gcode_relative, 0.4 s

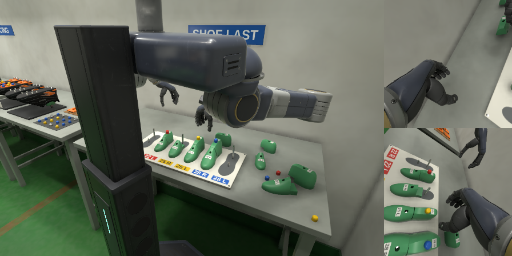R 371 91 124, 1 -1 -100, 19 98 0, 57, tips 15 11 125, 21 83 126, 4 83 125, -13 83 122, -27 83 109. L 420 381 156, 0 0 -100, -94 34 0, 60, tips 15 -9 125, 21 -84 125, 4 -84 125, -12 -85 122, -28 -87 109. Base. Camera -311 -438 545, 67 59 -45, 66 -75 0

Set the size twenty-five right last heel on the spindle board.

T1 G91 G1 X54.7 Y-22.1 Z-1.6 A-0.2 B0.0 C-33.9 S58.0
T1 M100 (little) -0.8 1.9 -0.1
